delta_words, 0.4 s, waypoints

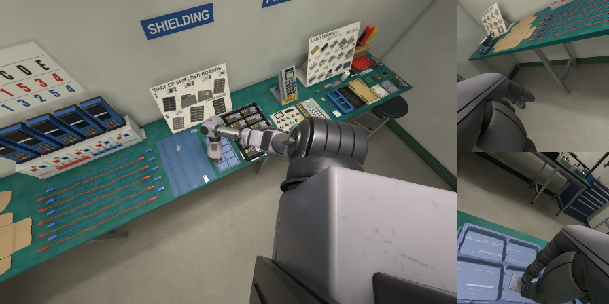R -53 884 359, 1 100 0, 2 0 -100, 0, tips 15 40 125, 21 53 126, 5 43 74, -11 40 66, -27 38 60. L -222 706 -375, 0 100 0, 97 0 -24, 96, tips 15 12 123, 26 -105 124, 5 -106 125, -16 -106 122, -40 -102 103. Base. Head -76 66. Camera 900, 0 91 41, 100 0 0

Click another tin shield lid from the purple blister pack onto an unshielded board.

R up 8 tipaway 0t500506497i499492496m500500495r500500495l500500497 L right 0 E500500
